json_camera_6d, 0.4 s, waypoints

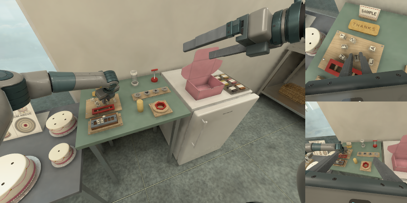R 155 -159 386, -59 -6 80, 81 -6 59, 128. L -310 -6 809, -40 39 83, 65 -52 56, 23. Base. Camera 575, 0 -74 -67
{"right": {"position": [0.155, -0.159, 0.386], "rotation": [-0.011, -0.997, -0.081, 0.806, -0.057, 0.589], "gripper": 0.128}, "left": {"position": [-0.310, -0.006, 0.809], "rotation": [-0.646, -0.762, 0.051, 0.652, -0.516, 0.555], "gripper": 0.023}, "base": [0.000, 0.000, 0.000]}

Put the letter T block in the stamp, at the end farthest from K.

{"right": {"position": [0.154, -0.159, 0.386], "rotation": [-0.012, -0.997, -0.081, 0.806, -0.057, 0.589], "gripper": 0.128}, "left": {"position": [-0.310, -0.006, 0.809], "rotation": [-0.645, -0.762, 0.051, 0.652, -0.515, 0.557], "gripper": 0.012}, "base": [0.000, 0.000, 0.000]}
